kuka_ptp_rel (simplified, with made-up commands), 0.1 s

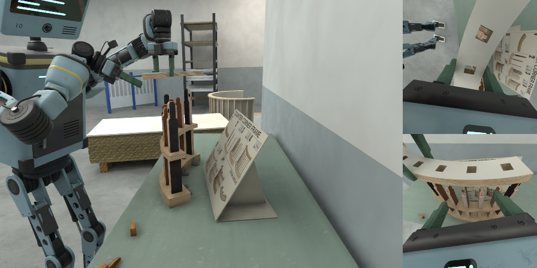R joints 82 16 -53 121 -146 94 42, 476 15 394, 77 40 -49, 53 -84 13, 100. L joints 127 26 -94 73 -68 103 138, 507 162 421, 1 -3 -100, 100 -2 1, 56. Torso joints 508. Base. Camera 1023 -813 471, -33 90 -27, 94 34 -2

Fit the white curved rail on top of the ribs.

R: PTP_REL {A1 -0.01, A2 -0.10, A3 -0.07, A4 -0.02, A5 -0.04, A6 0.05, A7 0.08}
L: PTP_REL {A1 -0.71, A2 -4.43, A3 -1.12, A4 -5.41, A5 -0.17, A6 -0.20, A7 2.38}
L: GRIP(46.1)
